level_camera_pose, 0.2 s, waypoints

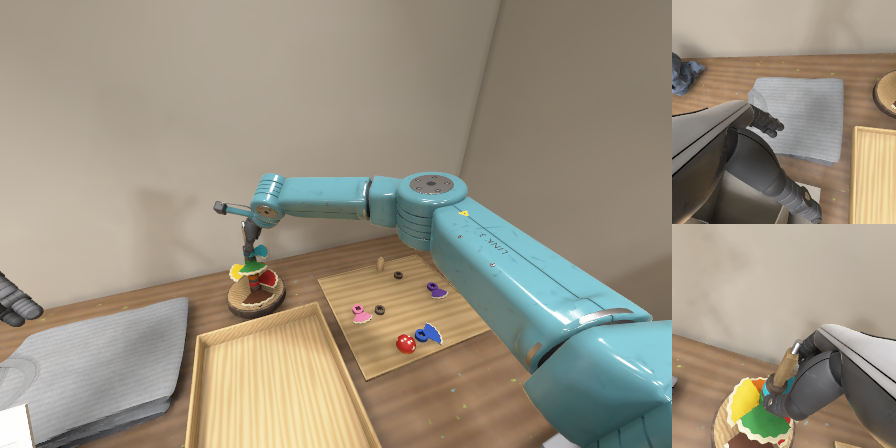R -223 353 539, -37 93 -3, -15 -3 99, 21, tips 14 22 124, 15 72 125, 7 44 68. L -389 245 226, 50 86 -2, 78 -47 -41, 96, tips 15 12 123, 21 -106 124, 4 -106 125. Base. Head -36 28. Camera 529, 0 47 88, 100 0 0
R444588385463593497485497599021t500500500i500500500m500500500 L403561307550586498578453459096t500500500i500500500m500500500 B500500500 E500500

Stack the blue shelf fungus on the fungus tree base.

R445587385463593497485497599023t501499500i500502500m500500504
